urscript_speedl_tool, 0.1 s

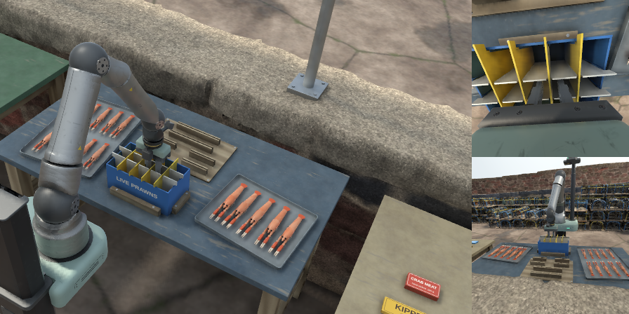R -153 1276 1317, 0 100 1, 89 0 -46, 28. Base. Camera 1401, 7 67 74, 99 -11 0

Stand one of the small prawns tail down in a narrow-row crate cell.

speedl(in_tool([0.000, 0.000, 0.000, 0.00, 0.00, 0.00]), a=5)
rq_move(189)
set_base([0.000, 0.000, 0.00])
